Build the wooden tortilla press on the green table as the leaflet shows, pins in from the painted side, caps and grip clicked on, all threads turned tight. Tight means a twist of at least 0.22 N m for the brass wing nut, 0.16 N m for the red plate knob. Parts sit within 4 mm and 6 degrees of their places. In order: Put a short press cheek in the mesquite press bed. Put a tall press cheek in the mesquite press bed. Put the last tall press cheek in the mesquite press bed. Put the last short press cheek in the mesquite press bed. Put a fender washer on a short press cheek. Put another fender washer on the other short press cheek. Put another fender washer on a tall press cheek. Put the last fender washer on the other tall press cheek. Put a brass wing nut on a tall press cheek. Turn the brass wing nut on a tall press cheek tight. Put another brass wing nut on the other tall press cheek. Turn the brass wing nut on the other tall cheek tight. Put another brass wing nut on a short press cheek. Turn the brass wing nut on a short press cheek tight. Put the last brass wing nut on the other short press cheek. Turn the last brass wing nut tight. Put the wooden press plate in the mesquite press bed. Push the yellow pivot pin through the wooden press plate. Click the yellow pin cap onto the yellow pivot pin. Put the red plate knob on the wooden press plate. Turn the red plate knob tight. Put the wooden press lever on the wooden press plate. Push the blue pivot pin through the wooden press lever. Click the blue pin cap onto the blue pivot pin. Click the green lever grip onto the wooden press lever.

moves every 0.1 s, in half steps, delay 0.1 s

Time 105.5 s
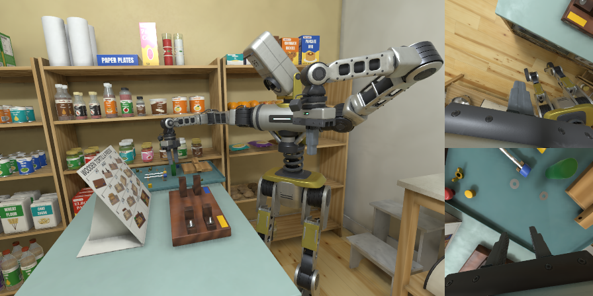C511 R431585561507600494545502589040e483528605 L564544416500600500457500590000e635483420

R503534587510536509500e547508526
R502550558507524506500
R499560535503514505500
R500558516
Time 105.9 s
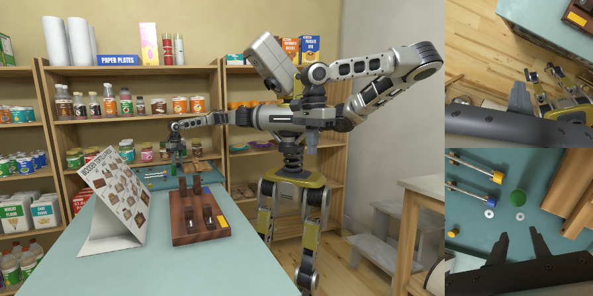C511 R431593578501600500565500576040e494529611 L564544416500600500457500590000e635483420

R501548504502502500500
R500528500
hold
hold
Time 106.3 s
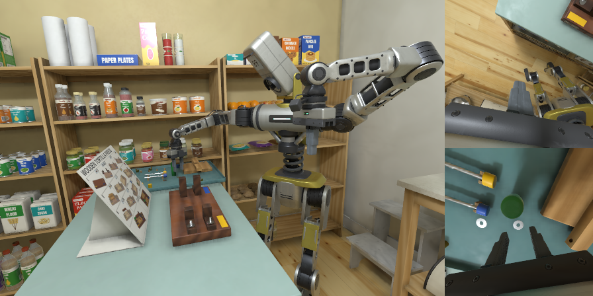C511 R431601579500600501566499575040e494529611 L564544416500600500457500590000e635483420

hold
R499514498
R499530498e495508497
R498538500e497512497
R500536500
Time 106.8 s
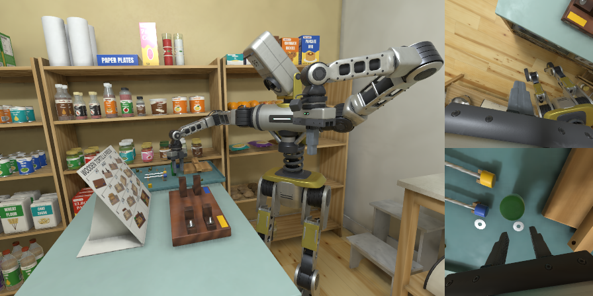C511 R431604579500600501566499575040e493530611 L564544416500600500457500590000e635483420

R500532500
R500526500
R500516500
hold
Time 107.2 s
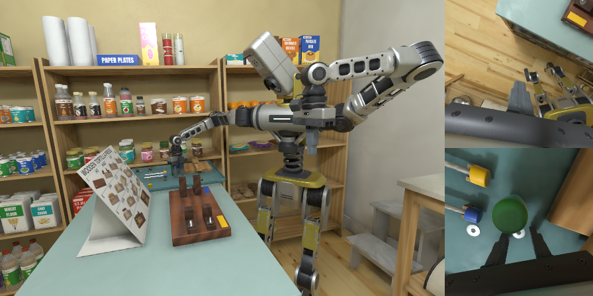C511 R431611579500600501566499575040e491531610 L564544416500600500457500590000e635483420

hold
R502500500498500500495
hold
R500500500500500500495
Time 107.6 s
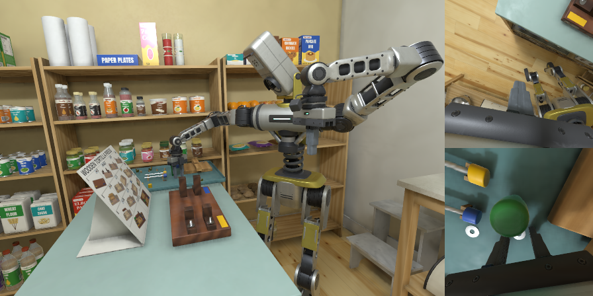C511 R431612579500600500566500575035e491531610 L564544416500600500457500590000e635483420

hold
R500500500500500500495
hold
R500500500500500500495
